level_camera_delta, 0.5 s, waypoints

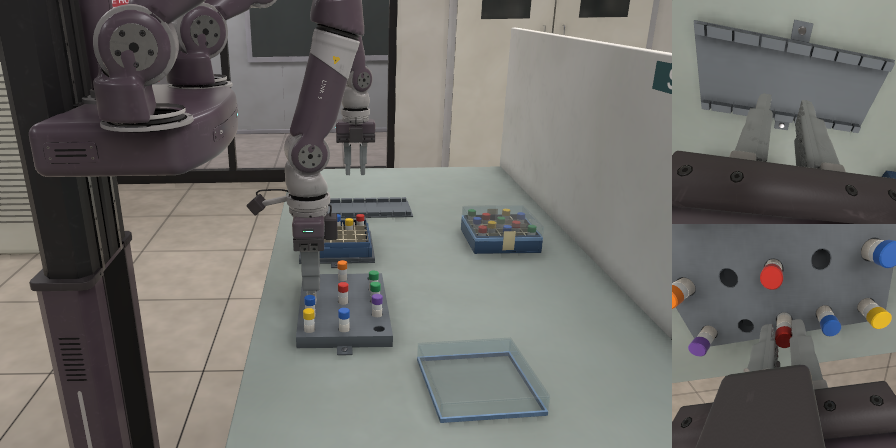R -48 446 912, 0 100 0, 1 0 -100, 16. L 43 404 1452, -1 100 0, 100 1 0, 26. Base. Camera 510, -1 35 93, 100 1 0

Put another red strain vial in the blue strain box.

R504440562500500500484 L499500500
